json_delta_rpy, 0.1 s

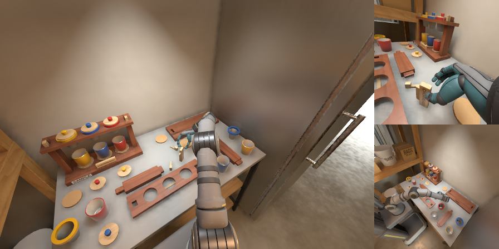R 502 -176 102, -31 49 -82, 84 54 0, 28, tips 13 19 104, 20 60 105, 5 59 105. Base. Camera 12 111 711, 66 -42 -62, -54 -84 0

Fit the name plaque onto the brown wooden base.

{"arm": {"position": {"x": -0.9, "y": 1.8, "z": -4.2}, "rotation": {"roll": 0.0, "pitch": 0.0, "yaw": -0.4}}}
